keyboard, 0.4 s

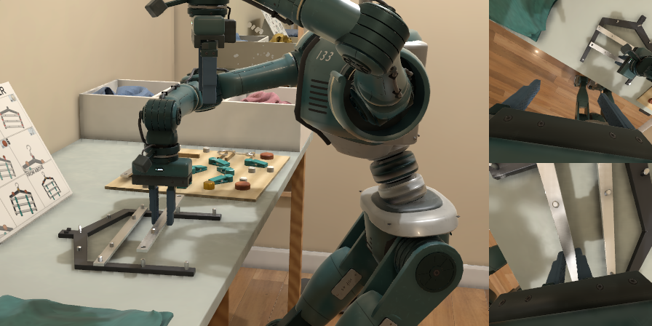R -154 506 1527, 0 100 0, -99 0 12, 19. L -58 210 1301, 0 100 0, -11 0 99, 110. Base. Camera 556, 0 25 97, 100 -2 0

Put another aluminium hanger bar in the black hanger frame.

R> f21 s1 x9
